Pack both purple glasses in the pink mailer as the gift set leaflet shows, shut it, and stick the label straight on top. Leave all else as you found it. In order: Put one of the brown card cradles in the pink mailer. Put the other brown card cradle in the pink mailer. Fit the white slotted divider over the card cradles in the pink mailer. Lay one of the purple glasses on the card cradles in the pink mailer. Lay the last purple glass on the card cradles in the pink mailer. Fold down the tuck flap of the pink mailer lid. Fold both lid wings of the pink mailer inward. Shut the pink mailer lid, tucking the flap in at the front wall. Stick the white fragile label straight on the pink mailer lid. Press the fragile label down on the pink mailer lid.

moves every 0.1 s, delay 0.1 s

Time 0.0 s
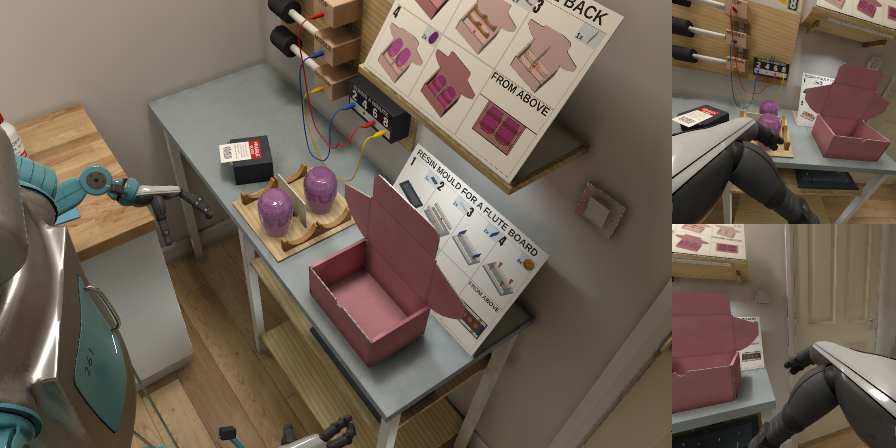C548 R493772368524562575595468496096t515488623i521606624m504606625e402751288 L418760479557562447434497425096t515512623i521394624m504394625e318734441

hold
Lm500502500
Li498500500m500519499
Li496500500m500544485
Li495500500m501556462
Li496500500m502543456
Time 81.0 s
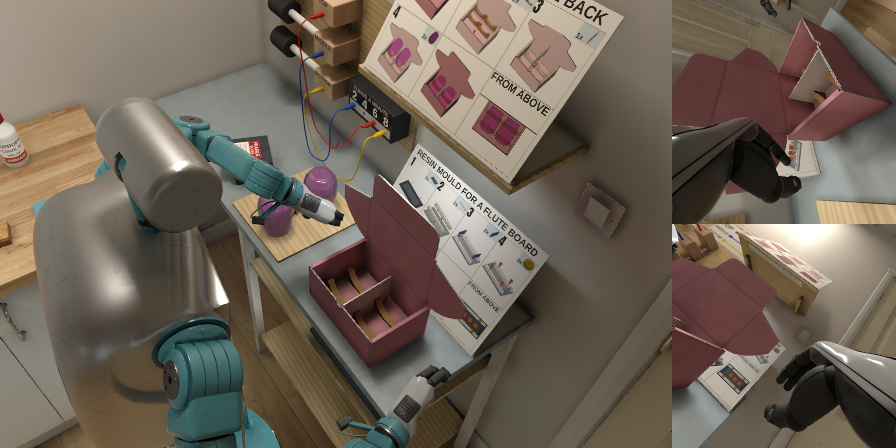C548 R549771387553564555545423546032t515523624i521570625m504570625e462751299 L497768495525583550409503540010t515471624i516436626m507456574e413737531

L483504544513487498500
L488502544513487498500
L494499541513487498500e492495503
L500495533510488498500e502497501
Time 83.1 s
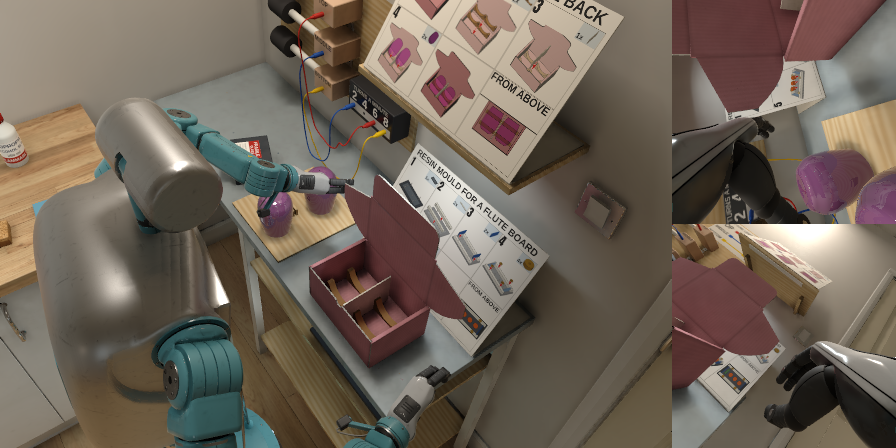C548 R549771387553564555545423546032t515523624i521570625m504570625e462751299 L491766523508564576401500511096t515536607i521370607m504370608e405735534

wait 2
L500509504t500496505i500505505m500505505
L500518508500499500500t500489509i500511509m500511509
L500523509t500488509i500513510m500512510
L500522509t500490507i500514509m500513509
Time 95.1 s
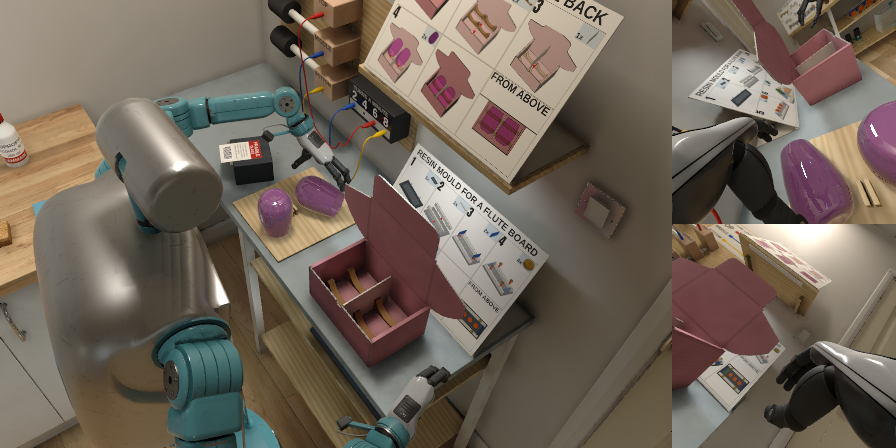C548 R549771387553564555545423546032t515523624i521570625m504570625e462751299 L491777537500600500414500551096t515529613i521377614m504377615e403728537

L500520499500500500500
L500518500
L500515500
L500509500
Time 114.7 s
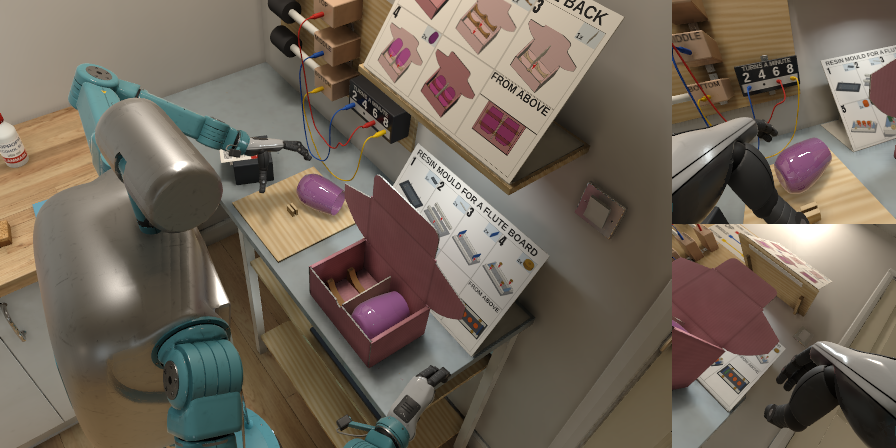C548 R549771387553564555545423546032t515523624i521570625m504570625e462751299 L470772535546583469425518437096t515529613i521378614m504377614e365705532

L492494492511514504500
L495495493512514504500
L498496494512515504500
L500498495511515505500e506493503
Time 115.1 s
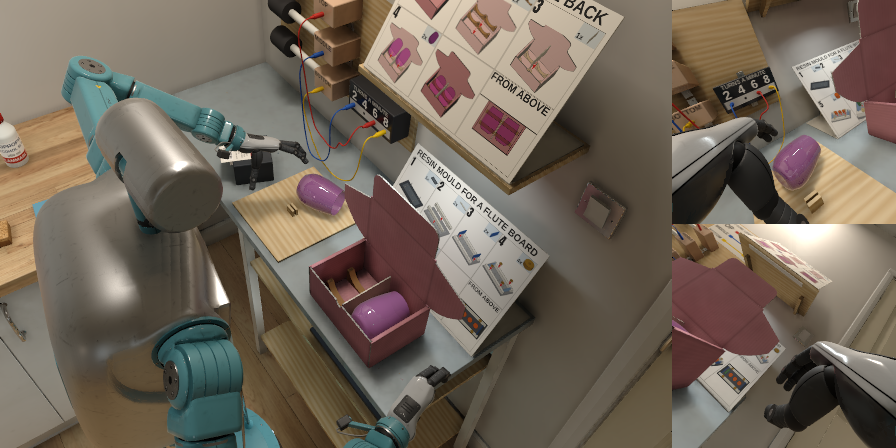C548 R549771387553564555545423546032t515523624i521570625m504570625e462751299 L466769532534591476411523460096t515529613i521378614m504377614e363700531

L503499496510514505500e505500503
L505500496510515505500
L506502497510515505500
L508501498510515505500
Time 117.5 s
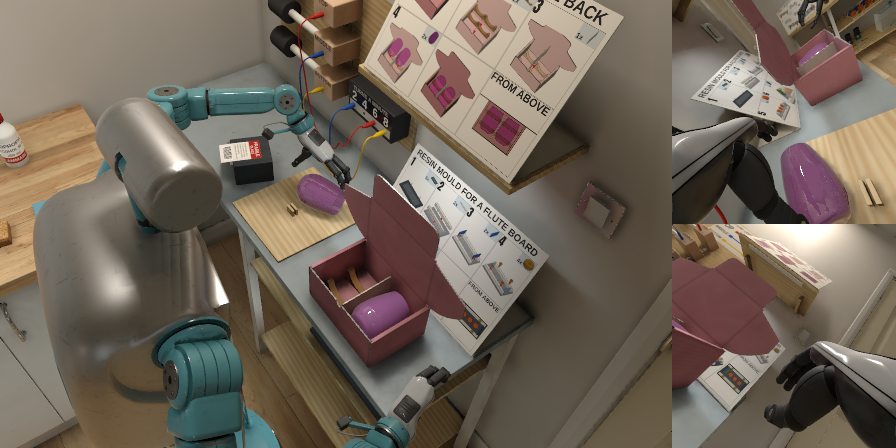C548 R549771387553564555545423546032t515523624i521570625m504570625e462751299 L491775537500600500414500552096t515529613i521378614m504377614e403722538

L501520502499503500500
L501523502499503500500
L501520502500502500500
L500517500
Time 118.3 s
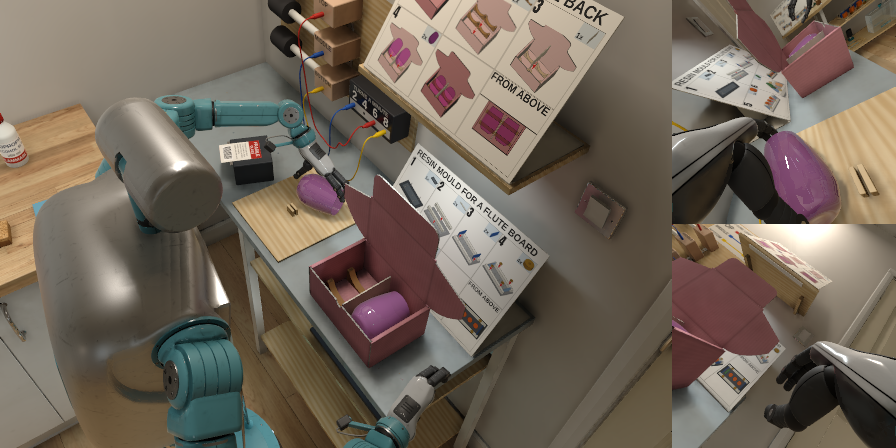C548 R549771387553564555545423546032t515523624i521570625m504570625e462751299 L492787538500600499417500555096t515529613i521378614m504377614e406727537

Lt500497501i500504503m500502502
Lt500495503i500506505m500504504
Lt500496502i500506504
Li500507504m500505503
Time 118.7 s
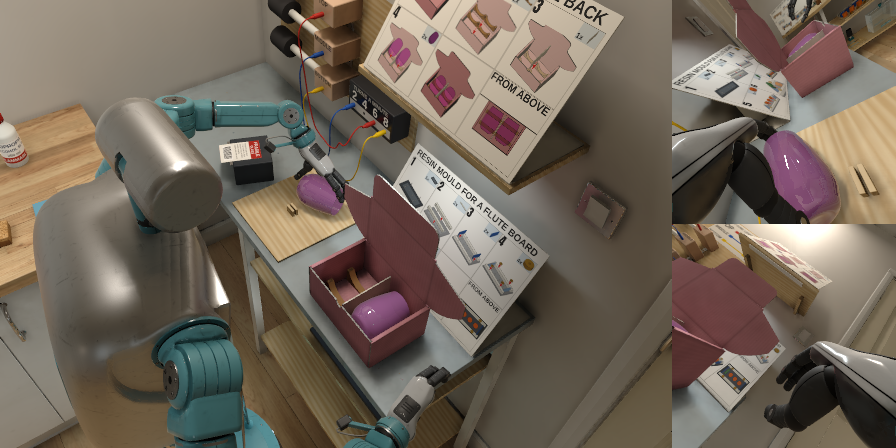C548 R549771387553564555545423546032t515523624i521570625m504570625e462751299 L492787538500600500417500555096t515526615i521381617m504380617e406727537

Li500502501m500506504
Lt500499501m500506503
Lt500497502i500499499m500505503
Lt500496502m500505503
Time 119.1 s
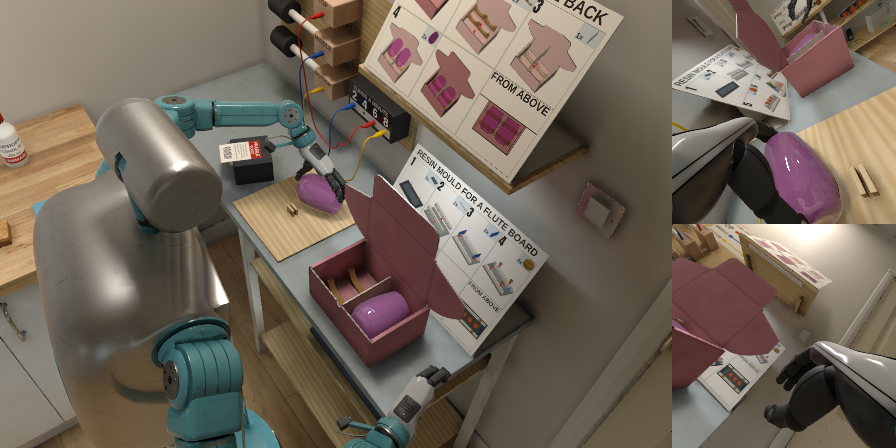C548 R549771387553564555545423546032t515523624i521570625m504570625e462751299 L492787538500600500417500555096t516524616i521383618m504386621e406727537

Lt500495503m500505503
Lm500505503
Lt500502499m500505502
Lm500501500
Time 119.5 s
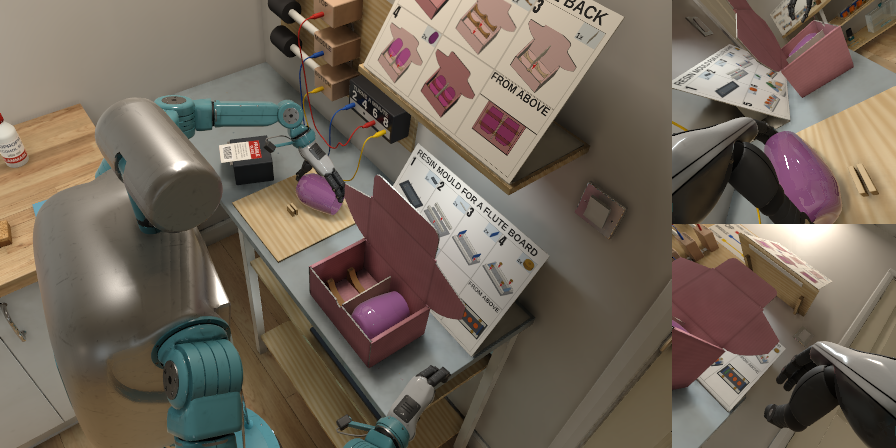C548 R549771387553564555545423546032t515523624i521570625m504570625e462751299 L492787538500600500417500555096t515521618i521383617m504391624e406727537

Lt500497501i500503501
Lt500492503i500505502m500502500
Lt500490504i500506503m500503501
Lm500504501
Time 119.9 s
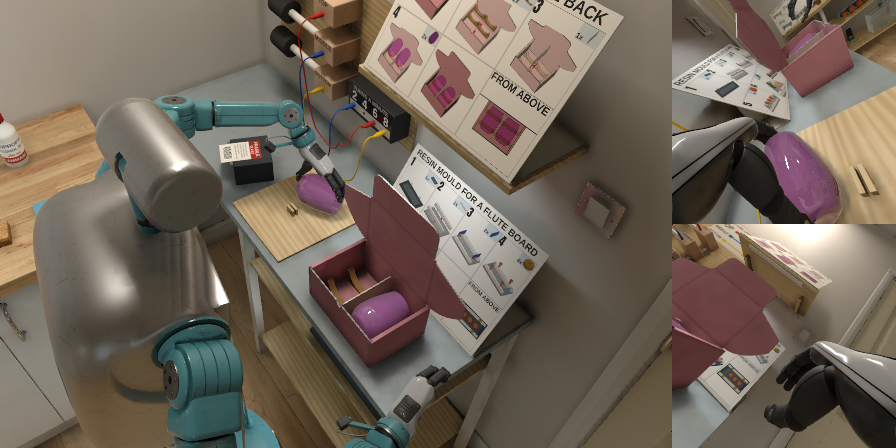C548 R549771387553564555545423546032t515523624i521570625m504570625e462751299 L492787538500600500417500555096t515520618i521385618m504392624e406727537

Li500505502
Lt500491503i500506503m500505501
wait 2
L500490500
L500479498
L496470493500497500500
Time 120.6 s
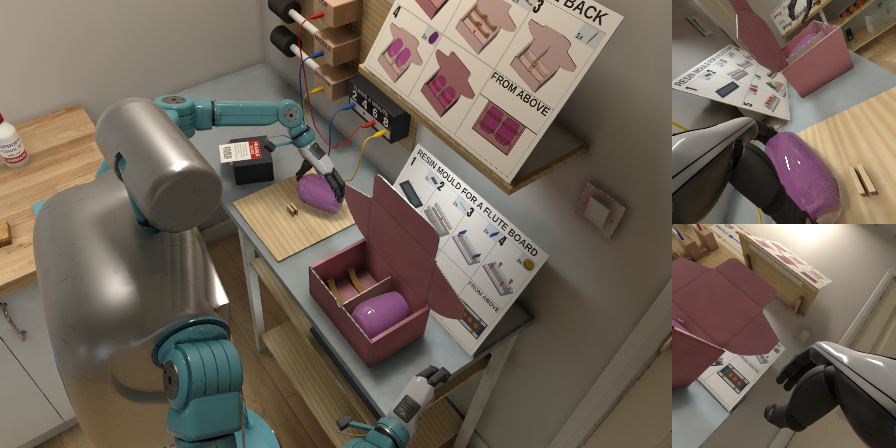C548 R549771387553564555545423546032t515523624i521570625m504570625e462751299 L492786538499600499417500555096t516519619i521385619m504393624e406727537

L489468485499493502500t499493501
L483469474498488504500e477478506
L480472464497485505500
L481473459497483505500
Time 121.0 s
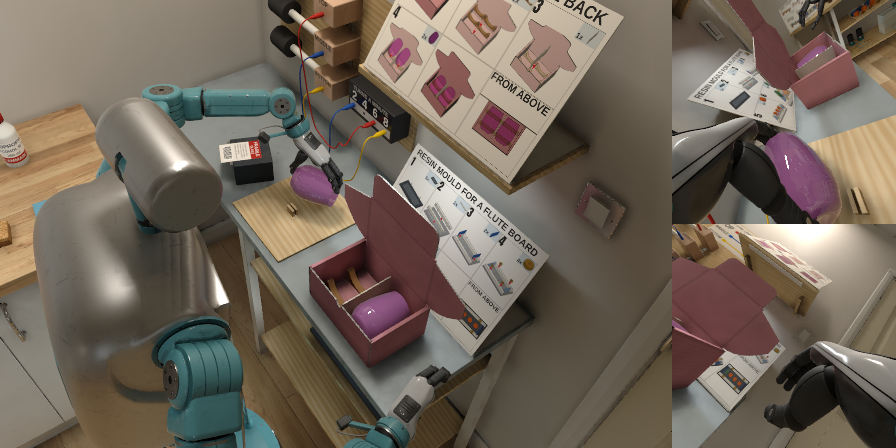C548 R549771387553564555545423546032t515523624i521570625m504570625e462751299 L488773532497600498412498547096t516518619i521384619m504393624e398720539

L485473457497482505500
L490474456498482504500t498495502i499508503m501506502
L494474455498481504500
L499475454498481504500
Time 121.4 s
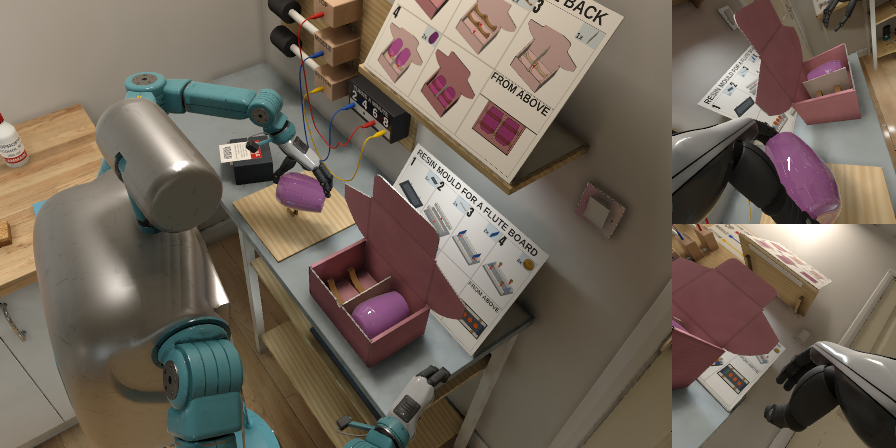C548 R549771387553564555545423546032t515523624i521570625m504570625e462751299 L481762514491599494403493523096t516518619i521384619m504393624e392714540

L505476453499482503500t499493502i499505502m500505501
L510479453500482502500
L515481453500481502500
L521484454500481502500
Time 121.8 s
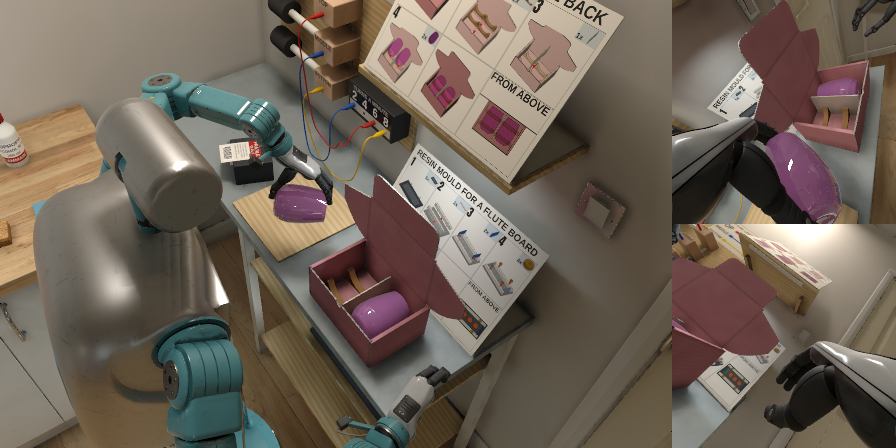C548 R549771387553564555545423546032t515523624i521570625m504570625e462751299 L482752494489599491401489496096t516519619i521385619m504393625e405716540

L527487456502481501500
L533491459503482499500e572497470
L536494461504482498500e566487466
L539497465505483496500e558475464
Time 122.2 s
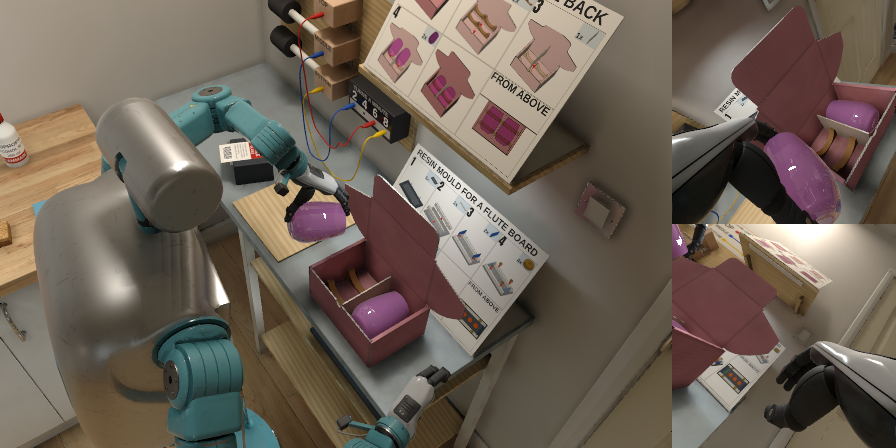C548 R549771387553564555545423546032t515523624i521570625m504570625e462751299 L493747475491599490406488469096t516519619i521385619m504393625e435717531

L540501470506484495500e549469463
L534513478506487495500e535479468
L525525485505491496500e523498475
L513529493502495498500e511511486
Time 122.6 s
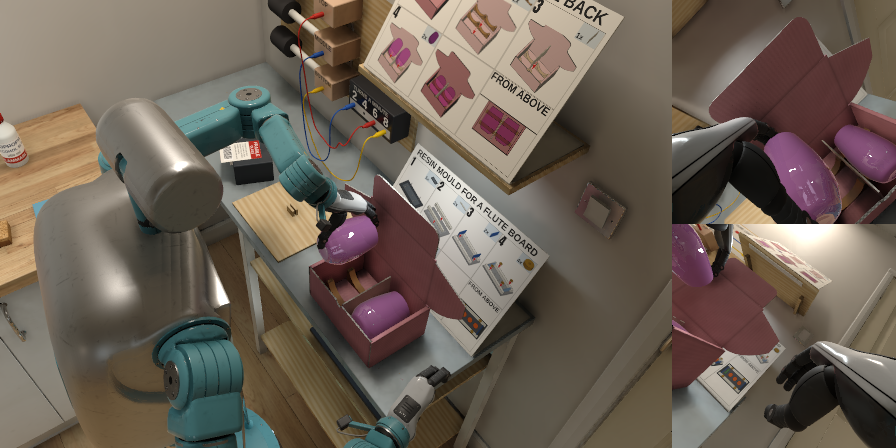C548 R549771387553564555545423546032t515523624i521570625m504570625e462751299 L508747464497600497414496449096t516519619i521385619m504393625e456707516

L504526498t498495501i500506502m501506501e502514496
L500515500
hold
hold
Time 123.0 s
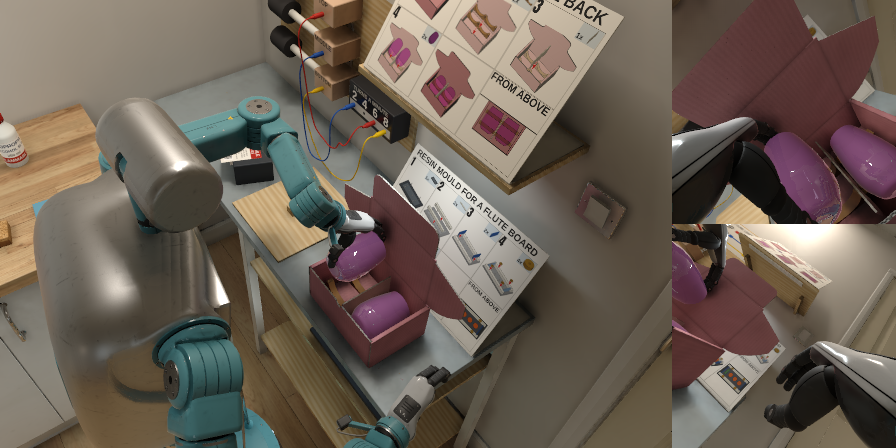C548 R549771387553564555545423546032t515523624i521570625m504570625e462751299 L513759461500600500418500443096t516519619i521386619m504393625e459711512

hold
hold
hold
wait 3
L499511501500503500500
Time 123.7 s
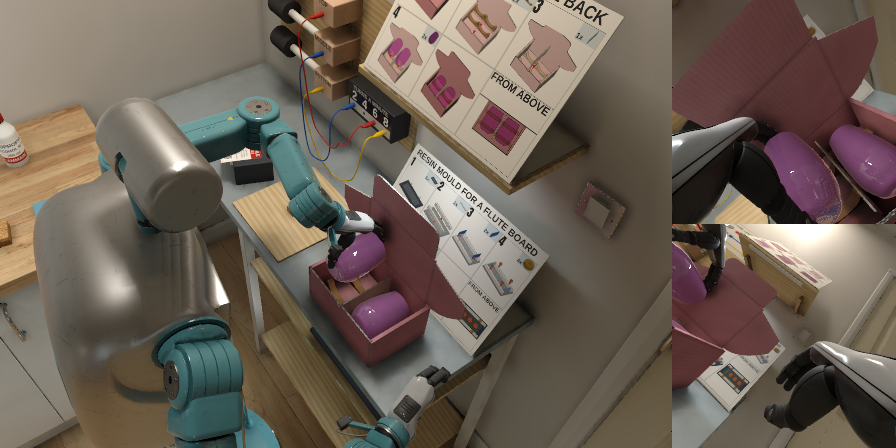C548 R549771387553564555545423546032t515523624i521570625m504570625e462751299 L513759461500600500418500443096t515519619i521386619m504393625e459711512

L498524501501506500500
L498531501500505500500
L499532501
L500532500500501500500e497515499
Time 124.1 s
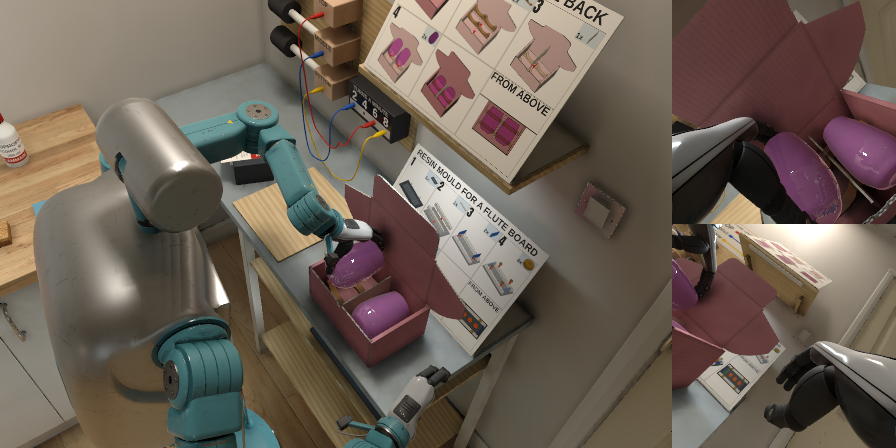C548 R549771387553564555545423546032t515523624i521570625m504570625e462751299 L512767461500600500415500448096t515519619i521386619m504393625e457716513

L500531500e498513497
L500527500e498513497
L499523500e498512498
L499518500e499509498
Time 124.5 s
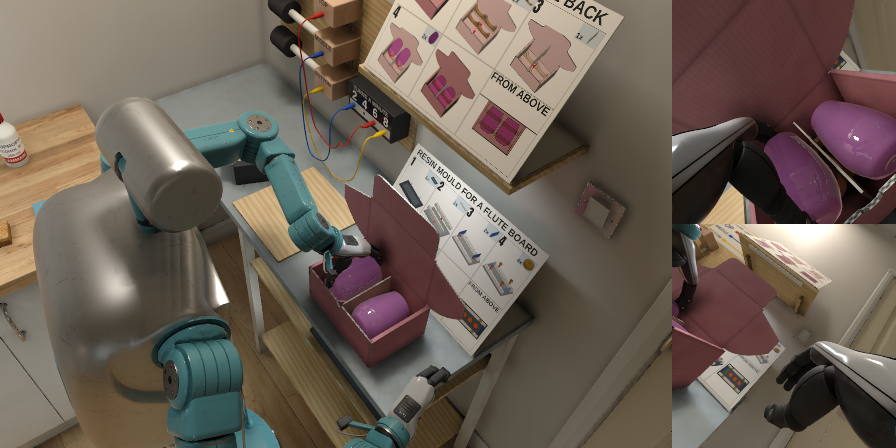C548 R549771387553564555545423546032t515523624i521570625m504570625e462751299 L513780461500600500414500449096t515519619i521386619m504393625e456722512

L500513500t499496501i499504502m500505501e499506498
L500507500t500499500i500501500m500502500
Lt500501500i500499500m500499500
Lt500501499i500499499m500499499
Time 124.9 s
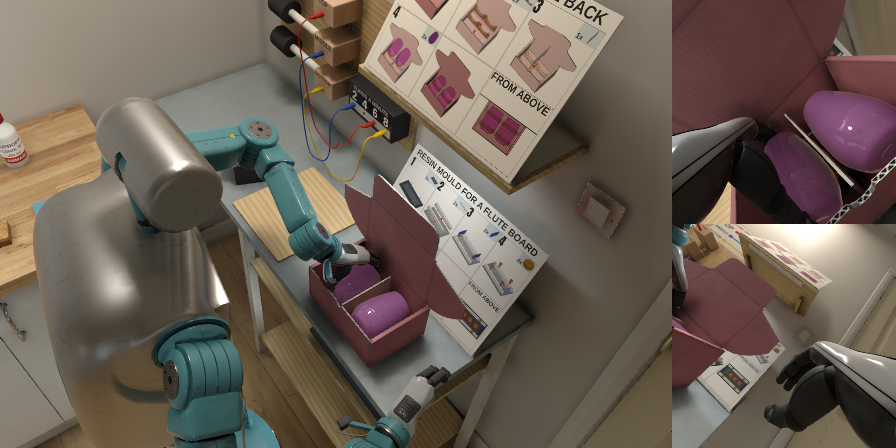C548 R549771387553564555545423546032t515523624i521570625m504570625e462751299 L512786461500600500414500449096t516519619i521385619m504393625e455725512

Lt499501499i500499499m500499499
hold
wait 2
Lt499501499
hold
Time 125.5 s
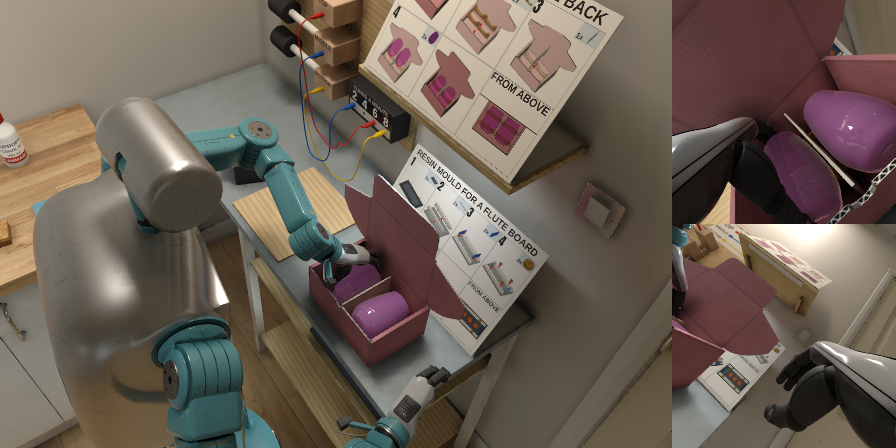C548 R549771387553564555545423546032t515523624i521570625m504570625e462751299 L512787461500600500414500449096t516520618i521384617m504391623e455725512

hold
Lt499502500m500500501
Lt499503499i500499500m500499500
L500495499t499502500i500498499
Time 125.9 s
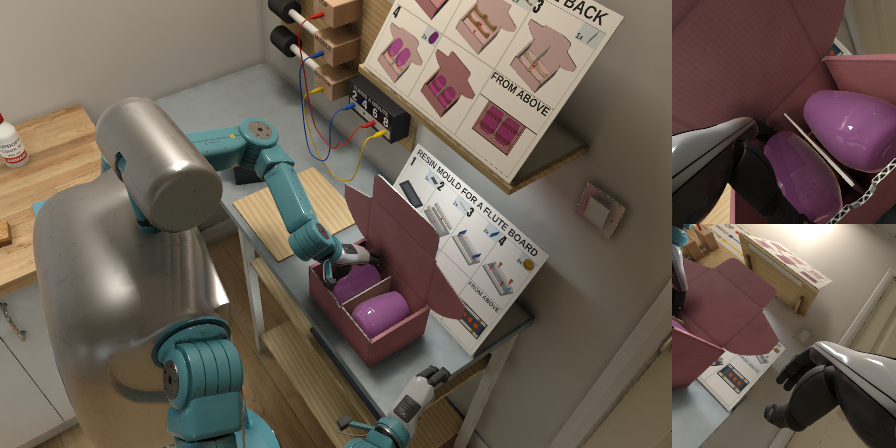C548 R549771387553564555545423546032t515523624i521570625m504570625e462751299 L512787461500600500414500449096t516520618i521384617m504391624e455725512

L499487499t499497501i499500500m500502500
L499477499t500495502i500503501m500498497
L499470500m500498498
R505496503499501502500t500502500i500499500 L500465498500500499500t500494502i500504502m500503501e504481503
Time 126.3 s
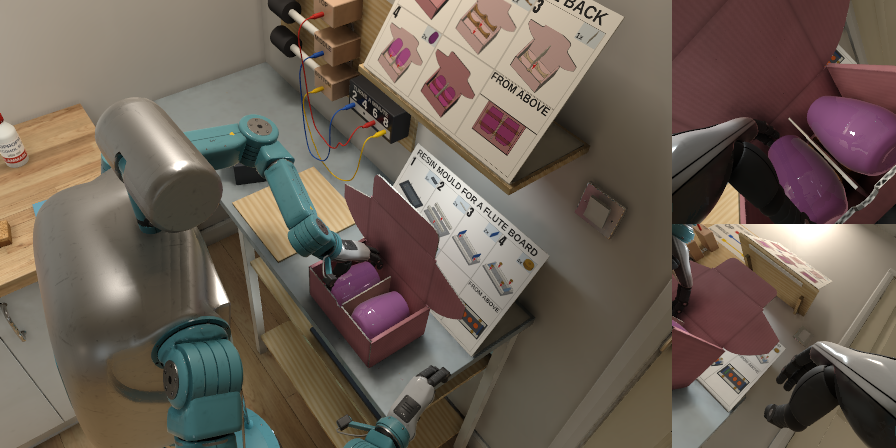C548 R549771387553564555545423546032t515523624i521570625m504570625e462751299 L512781461500600500414500449096t515519619i521383617m504391623e456723512

R515488509498503506500t500506499i500496499m500498499 L500460495501500497500t500494502i500503502m500506503e506478501
R526480515496505511500t500501500i500499500m500499500 L500456490502501494500t500500501i500500501m500502502e507478498
R534474519494506514500 L500454483502503489500t500496503i500504504m500504502e509480493
R537471520494506515500 L500454479503504487500t500494503i500508505m500508501e511479489
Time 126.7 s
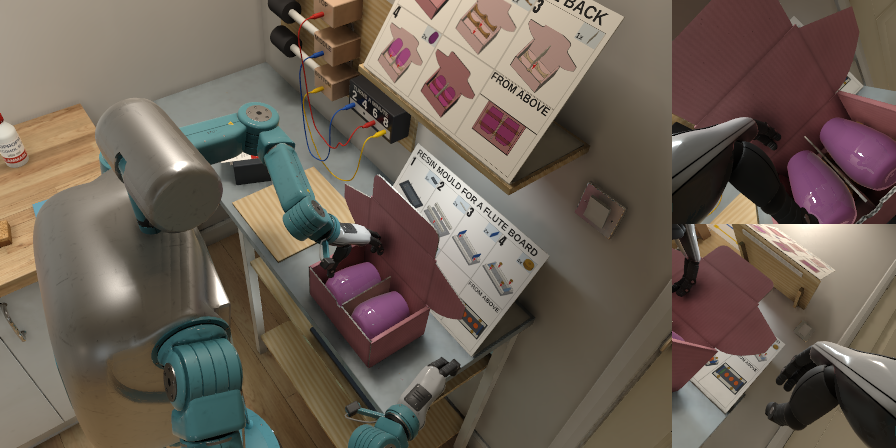C548 R554767391549570551553429546027t515526624i521568625m504569625e471750300 L512764459505600501414505450096t515513621i521387619m504394624e458714513

R537472520493507516500 L501454478503503486500t500491503i500511506m500511501
R536474519493507516500 L502454480501503487500t500491501i500514503m500512500
R534475518493507516500 L504454482500503488500i500510502m500512500e508477489
R531476518493507516500 L507453484500504489500t500497500i500509500m500512500e505464491
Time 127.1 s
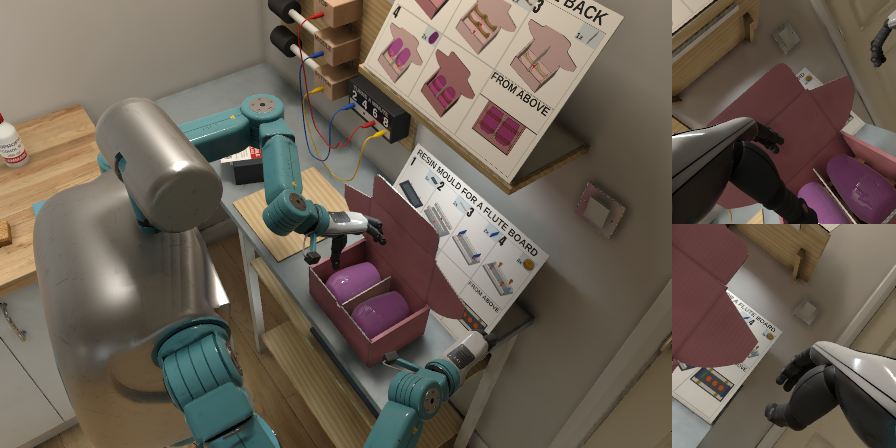C548 R570756399536585539572448546029t515525624i521569625m504569625e496742309 L513745450525597504414524454090t515506624i521397625m504404625e462706508

R529478518492506516500 L511453485499505490500t500495500i500510500m500512500e502463491
R527479517492506516500 L517455486499505492500t500490500i500512500m500512500e501473493
R526480517493507515500 L524459489499505493500t500488500i500512500m500512500e501481493
R525481515493507515500 L532465491499505494500t500488500i500512500m500512500e502487492
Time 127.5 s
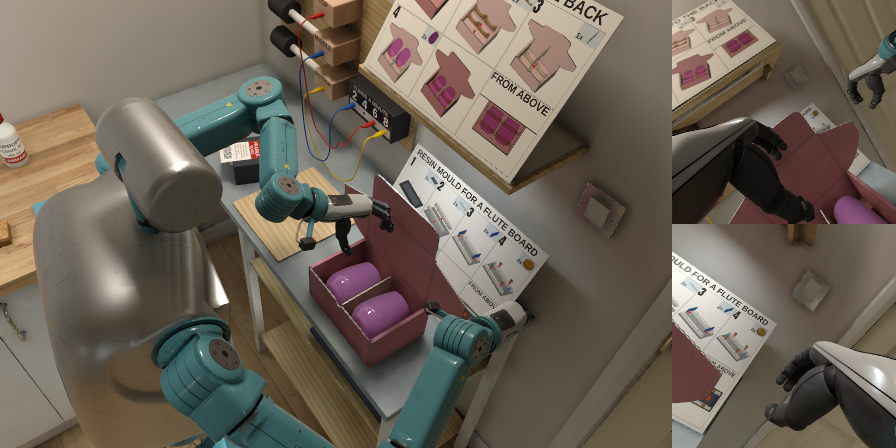C548 R581747406517595526586473543029t515525624i521569625m504569625e514736327 L519724443539592501416536459069t515499624i521411625m504418625e464693504

R524482514492507515500 L538473494498503496500t500488500i500512500m500505500e504491489
R522483513492506515500 L537482497498500499500t500489500i500512500m500505500e505495489
R520486512493506514500 L531491500498498501500t500489500i500505500e506498488
R514489509495505510500 L521496501498497501500t500491500i500505500e504499492
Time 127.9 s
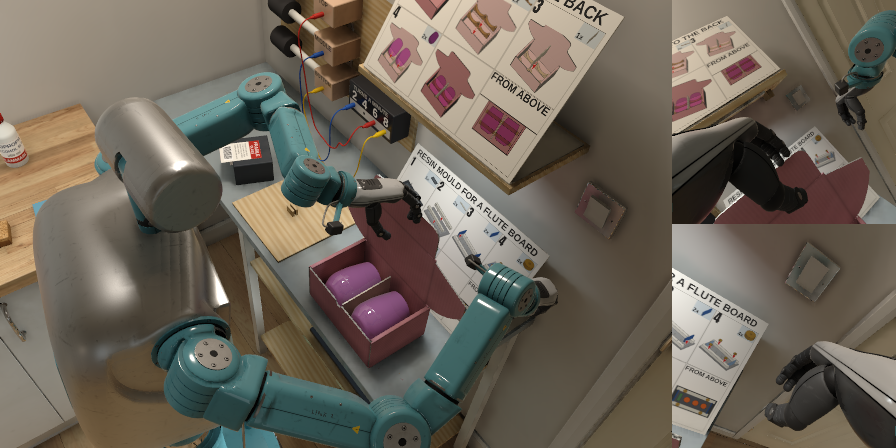C548 R591740411496599515593498536029t515525624i521569625m504569625e524724348 L534712440543590498416539462042t515484624i521426625m504428625e465688500

R507494504497502504500 L510499501t500498500m500502500
Li500502500m499500500
Lt500499500
Lt500494499i500503499m500501499
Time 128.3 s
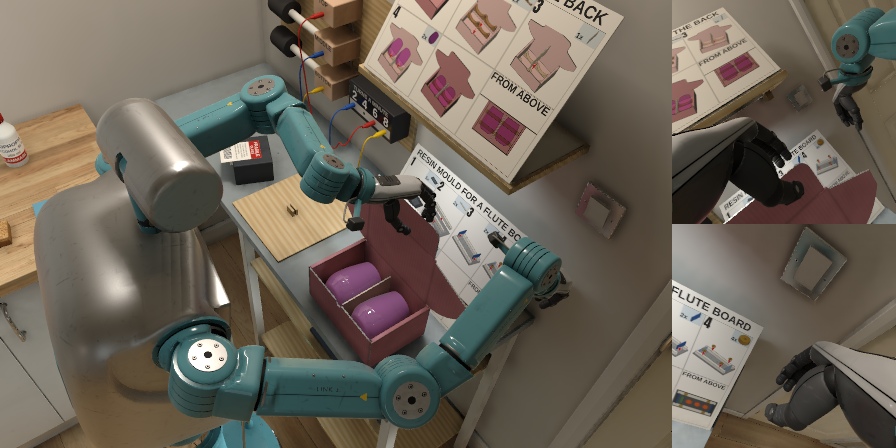C548 R594737414487599510594509532029t515525624i521569625m504569625e527716358 L539711441542591497417538459033t515478624i521430625m504431625e466688498

Lt500499500i500501500m501500500 B497500502
Lt500499500 B486500509
B470501518
Li500499500 B457501526
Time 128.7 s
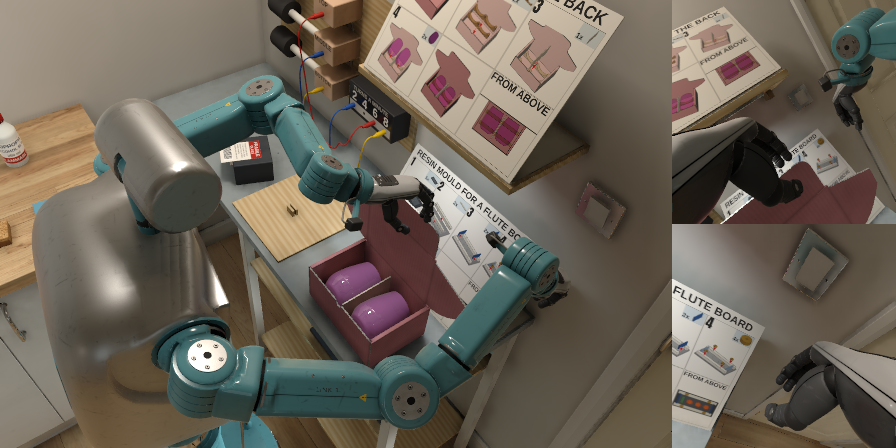C548 R593737415487599510594509533029t515525624i521569625m504569625e525716358 L538712441542591498417537458030t515476624i521432625m504431625e463688497

B449500531
B448500532
B454500528
B466500521
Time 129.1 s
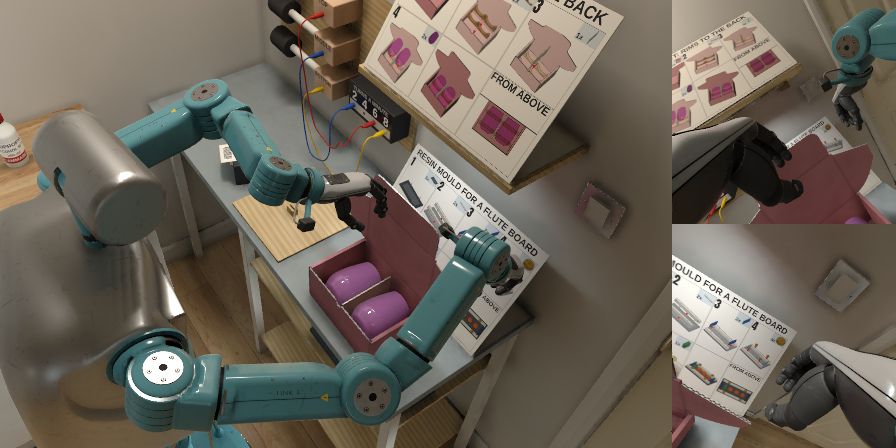C548 R571736421487599509591508542029t515525624i521569625m504569625e510716359 L514711443543590502421538451030t515476624i521431625m505431625e436688492

B482500512
hold
hold
hold
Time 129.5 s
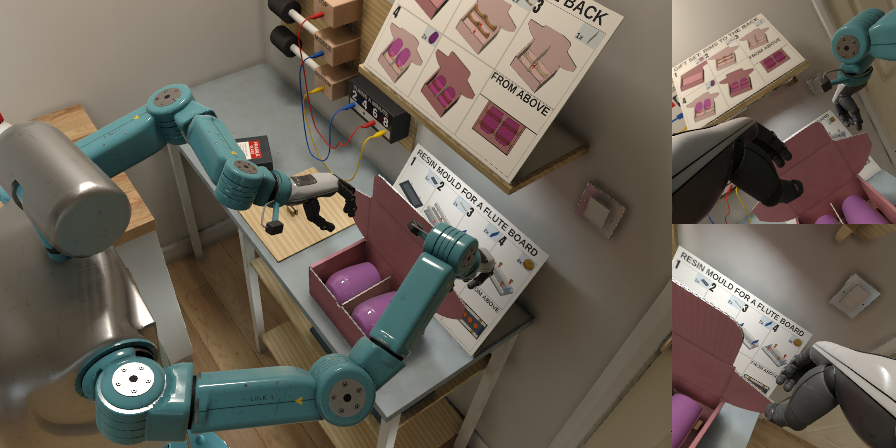C548 R562736424487599509589508545029t515525624i521569625m504569625e503717359 L503711443543590503424538448030t515476624i521431625m505431625e423688489

hold
hold
hold
hold
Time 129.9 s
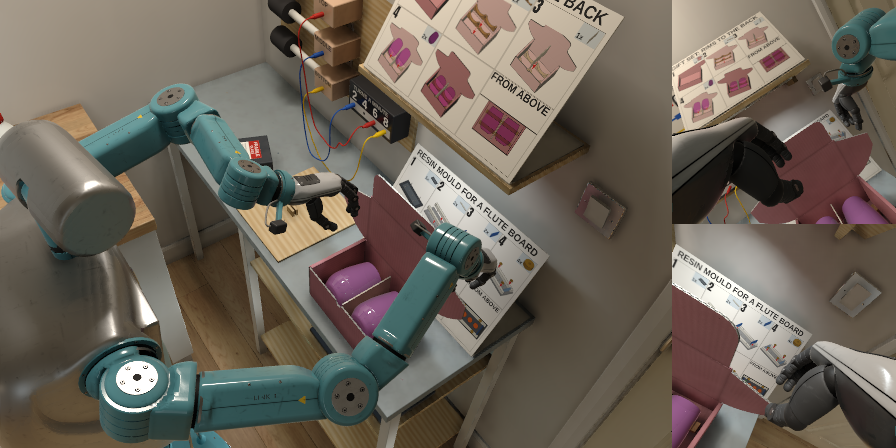C548 R562736424486599509589508545029t515525624i521569625m504569625e504716359 L504711443542590503424538448030t515476624i521431625m505431625e424688489

hold
hold
hold
hold
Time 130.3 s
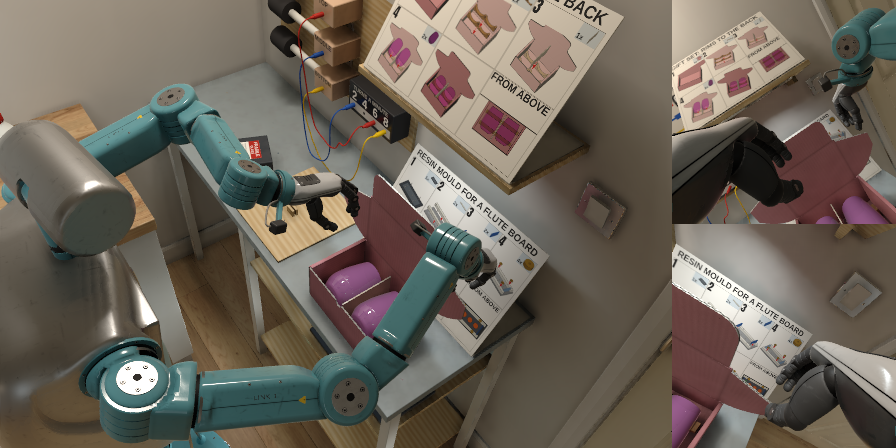C548 R562737424486599509589508545029t515525624i521569625m504569625e504717359 L504711443542591503424538448030t515476624i521431625m505431625e424688489

hold
L511498507
L523497515
L533498523
L539499528501500499500m499500500e504502495
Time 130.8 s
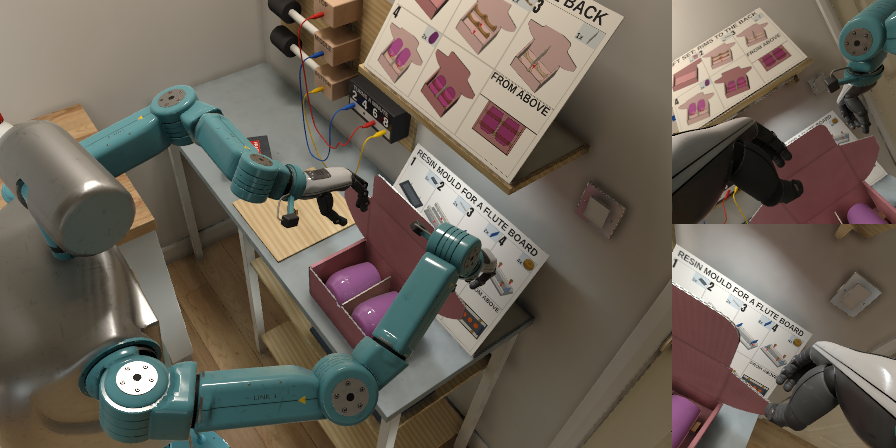C548 R562737424486599509589508545029t515525624i521569625m504569625e503716359 L509711446542591503423538448030t515476624i521431625m505431625e424688489

L542500529
L541500526
R501500500 L533502521500501500500
R502500501500501500500 L523503516
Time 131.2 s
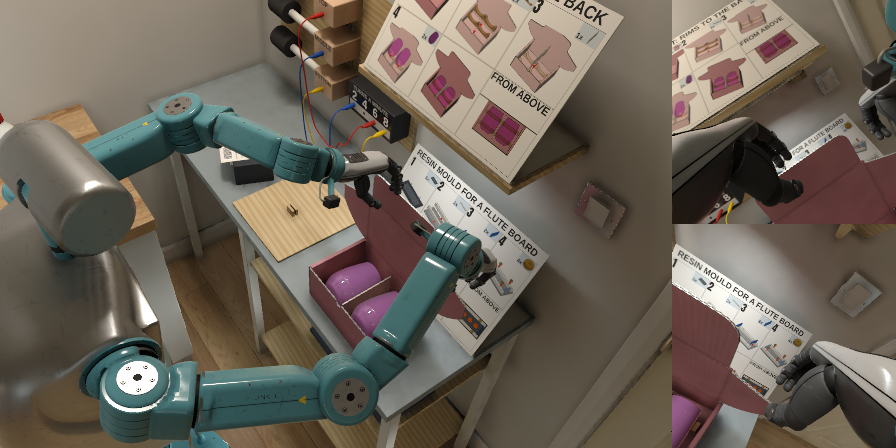C548 R562737424486599509589508545029t515525624i521569625m504569625e504717359 L527711458542591504423538448030t515476624i521431625m504431625e427690485

L511502509
hold
hold
L500500500499500500500
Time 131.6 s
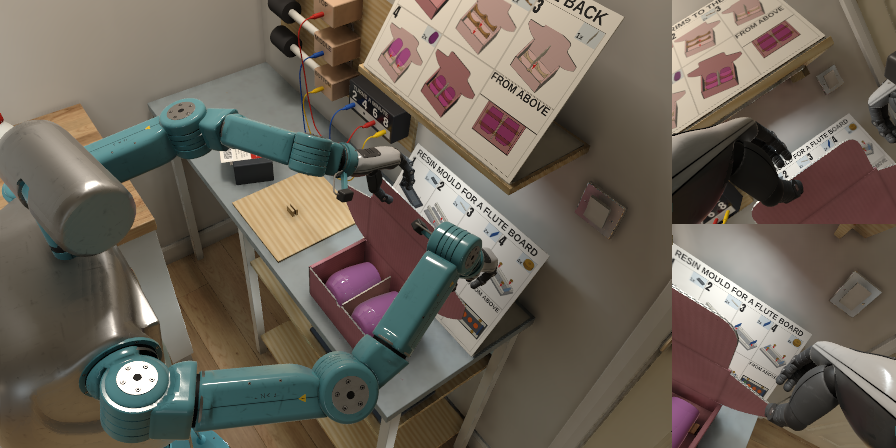C548 R563737424486599509589508545029t515525624i521569625m504569625e503716359 L531712462542591504423538449030t515476624i521431625m504431625e429691482

R501500500
L500500500500500500500
L500500500
hold
hold
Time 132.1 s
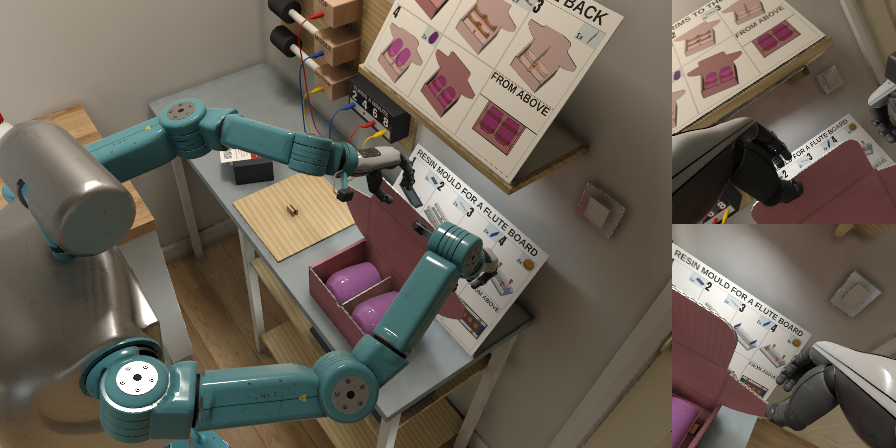C548 R563737424486599509589508544029t515525624i521569625m504569625e504716359 L532712462542591503423537448030t515476624i521431625m504431625e429691482

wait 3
R499508500 L503506500
R497517500 L506512500
R497521501 L508516500
R497520501500500501500 L507516499
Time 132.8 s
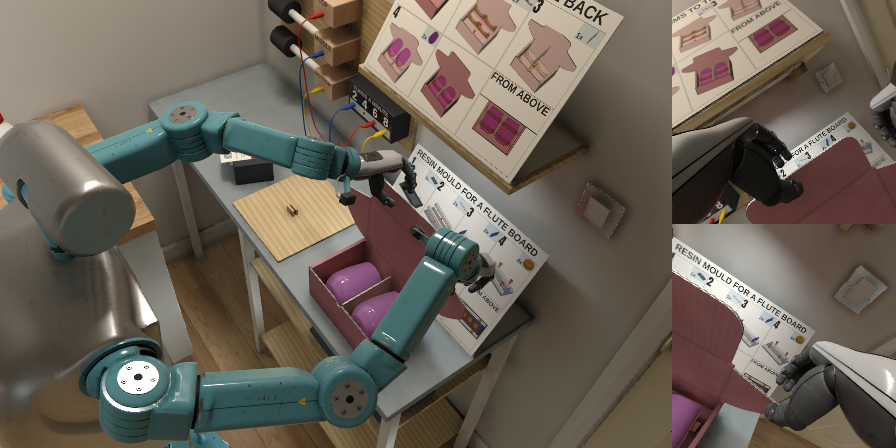C548 R562741424486599509589508544029t515525624i521569625m504569625e503718358 L533715462542591503423537448030t515476624i521431625m504431625e429693482

R497519501 L506514499
R497517501 L505512500
R498510501 L503507500e501500498
L501502500
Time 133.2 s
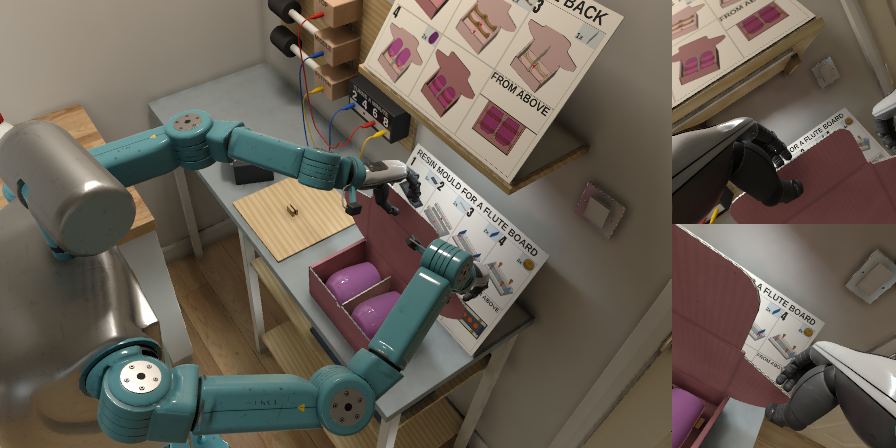C548 R561749425486599509589509545029t515525624i521569625m504569625e502723357 L536721461542591503423537448030t515476624i521431625m504431625e431696480

R500500500
Rt500501500i500497500m500497500 Lt500497500i500502500m500503500
Rt500504500i500495500m500495500 Lt500495500i500505500m500505500
Lm500505500
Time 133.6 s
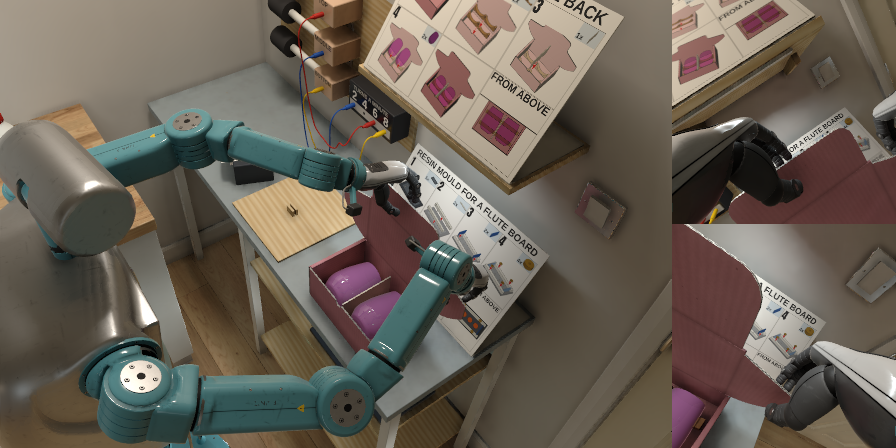C548 R561749425486599509589509544028t515525624i521568625m504568625e502724357 L536721461542591503423538449028t515475624i521431625m504432625e431695480

Ri500495500m500495500 Lt500496500i500505500m500505500
Rt500503500i500495500m500495500 Lt500496500i500505500m500505500
Rt500503500i500495500m500495500 Lt500496500i500505500m500505500
Rt500503500i500495500m500495500 Lt500496500i500505500m500505500
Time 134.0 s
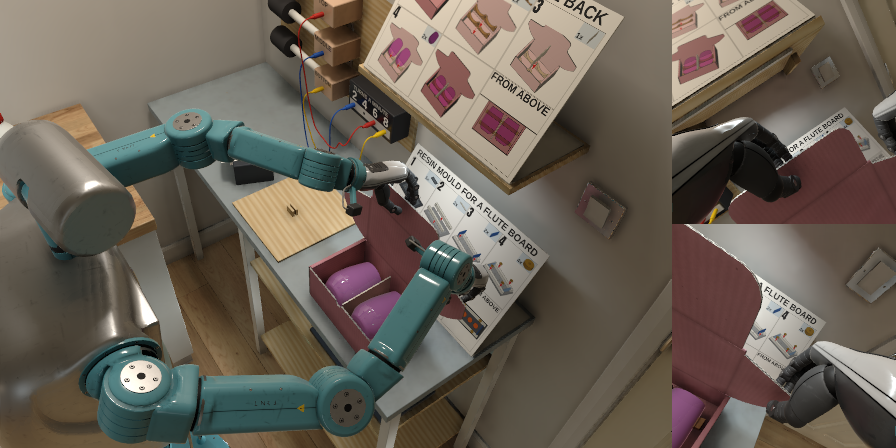C548 R561749425486599509589509545018t515529624i521561625m504562625e502724357 L536721461542591503423538449016t515470624i521438625m504438625e431695480

Rt500504500i500495500m500495500 Lt500496500i500505500m500505500
Ri500495500m500495500 Lt500496500i500505500m500505500
Rt500504500i500494500m500495500 Lt500496500i500505500m500506500
Rt500504500i500494500m500495500 Lt500496500i500505500m500506500
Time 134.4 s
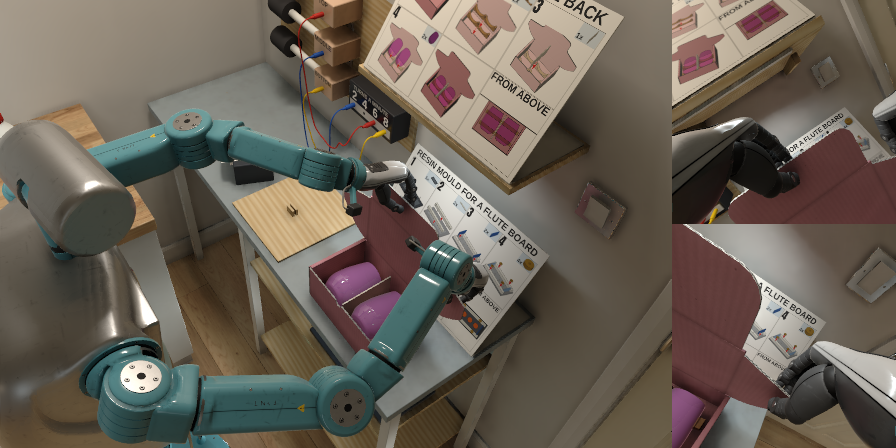C548 R561749425486599509589509545008t516533624i521556626m504556626e502724357 L536721461542591503423538448006t515465624i521444626m504444626e431695480

Rm500495500 Lt500496500i500505500
Rt500504500m500499499 Lt500499500i500502500m500501500
Rt499500500i500498499m500499499 Lt501490497i500506497m501503498
Rt501509497i499492497m500496498 Lt502481492i499512494m501506496
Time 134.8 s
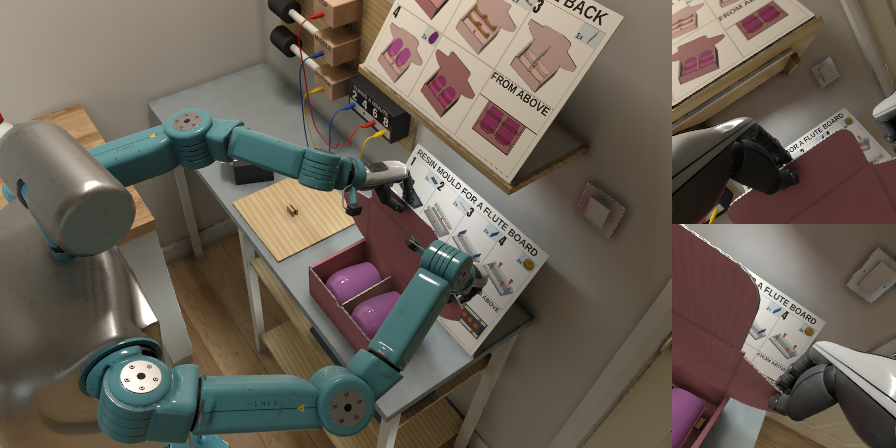C548 R561749425486599509589509545002t516535624i521551626m504553626e502724357 L536720461542591503423538449001t515463625i521447626m504448626e431695480

Rt502518493i499486494m500492497 Lt503474488i499516492m501509495
Rt503525489i498483492m501491495 Lt502476489
Lt502476489i497516492m500509495
Rm501492496 Li492514493m500508496
